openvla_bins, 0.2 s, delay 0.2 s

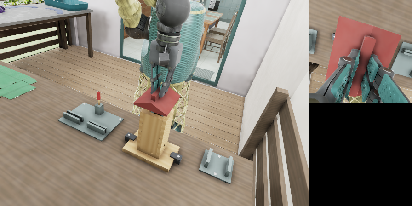R 18 -48 617, -12 82 57, -90 -33 28, 16. Camera 1413, 12 -82 -56

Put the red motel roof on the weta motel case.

127 137 134 128 128 128 0
